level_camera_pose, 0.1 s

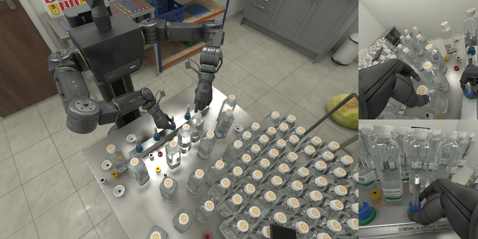R -15 747 484, 57 81 15, 26 0 -97, 11, tips 13 22 104, 13 53 105, 5 38 52, -9 36 47, -18 35 43. L 84 574 468, -14 99 1, 4 0 100, 21, tips 13 -16 105, 13 -63 106, 5 -36 62, -8 -34 55, -18 -33 50. Base. Camera 823, 2 82 57, 100 -3 0
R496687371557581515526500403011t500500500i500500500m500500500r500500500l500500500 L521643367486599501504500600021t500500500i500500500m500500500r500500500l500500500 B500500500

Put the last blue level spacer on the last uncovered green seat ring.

R496687371557581515525500403012t499499500i500501500r500499500 Lr500500499
